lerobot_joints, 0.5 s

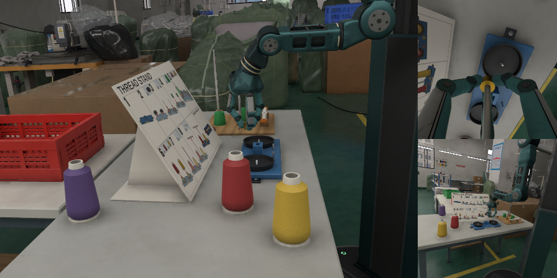R joints 32 -8 98 -16 -53 -155, 329 -188 827, -2 -1 -100, -62 78 1, 18, tips 0 -17 152, 15 9 152, -15 9 152. Torso joints 804. Base. Camera 941 764 1145, -43 -85 -30, -88 47 -6
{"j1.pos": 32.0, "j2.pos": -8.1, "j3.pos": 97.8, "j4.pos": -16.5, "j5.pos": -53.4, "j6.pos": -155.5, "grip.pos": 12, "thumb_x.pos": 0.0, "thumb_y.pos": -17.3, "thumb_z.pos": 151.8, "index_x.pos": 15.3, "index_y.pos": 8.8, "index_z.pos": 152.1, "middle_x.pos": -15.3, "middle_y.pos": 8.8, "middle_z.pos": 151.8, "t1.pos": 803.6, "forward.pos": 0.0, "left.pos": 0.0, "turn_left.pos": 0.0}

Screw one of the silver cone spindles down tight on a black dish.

{"j1.pos": 9.6, "j2.pos": -7.1, "j3.pos": 93.5, "j4.pos": -17.6, "j5.pos": -51.0, "j6.pos": -152.1, "grip.pos": 3, "thumb_x.pos": 0.0, "thumb_y.pos": -3.6, "thumb_z.pos": 145.1, "index_x.pos": -3.5, "index_y.pos": -1.5, "index_z.pos": 141.2, "middle_x.pos": 2.6, "middle_y.pos": -1.6, "middle_z.pos": 141.1, "t1.pos": 803.6, "forward.pos": 0.0, "left.pos": 0.0, "turn_left.pos": 0.0}
